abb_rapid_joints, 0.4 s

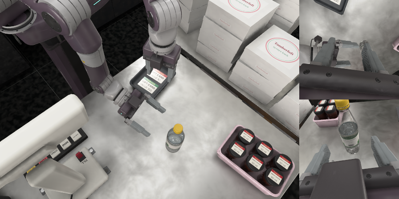R joints -10 57 35 88 0 -68 0, 582 -97 145, 91 16 -38, 18 -98 0, 94. L joints -22 47 5 76 0 52 -51, 522 1 274, 0 0 -100, 96 30 0, 60. Torso joints 906. Camera 759 -304 811, -33 35 -88, 74 67 -1
T_ROB_R: MoveAbsJ [-10.1,57.5,35.2,88.1,0.1,-68.5,-0.3], vmax, fine, tool0;
T_ROB_R: g_MoveTo 94.0;
T_ROB_L: MoveAbsJ [-22.2,46.8,5.2,76.0,0.1,52.1,-50.7], vmax, fine, tool0;
T_ROB_L: g_MoveTo 60.0;
Set_torso [906.0];

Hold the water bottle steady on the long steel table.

T_ROB_R: MoveAbsJ [-10.1,67.0,29.4,76.0,0.1,-60.1,-0.3], vmax, fine, tool0;
T_ROB_L: MoveAbsJ [-22.2,46.9,5.2,75.9,0.1,52.2,-50.7], vmax, fine, tool0;
